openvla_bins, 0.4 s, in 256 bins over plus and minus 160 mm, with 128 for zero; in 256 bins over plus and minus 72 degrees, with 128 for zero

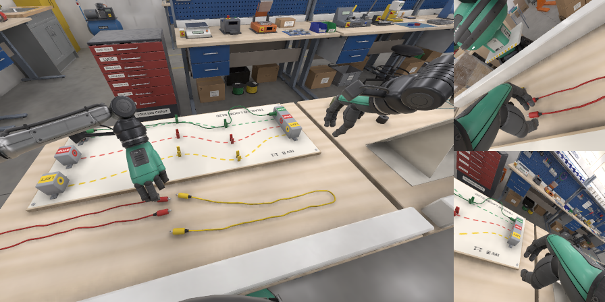R 301 -66 476, -1 61 79, 1 -79 61, 24, tips 15 28 124, 24 66 125, 7 67 125, -10 41 66, -22 39 60. L -209 108 468, 0 68 74, -46 -65 60, 25, tips 15 -27 125, 24 -67 125, 6 -67 125, -10 -41 66, -22 -40 60. Base. Head 0 42. Camera 470, 0 -69 -73

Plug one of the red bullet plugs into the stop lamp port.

128 128 128 128 128 128 65 128 128 128 128 128 128 128 128 128 128 128 128 128 128 128 131 128 128 127 138 138 66 128 128 128 128 128 128 128 128 128 128 128 128 128 128 128 128 128 128 128 128
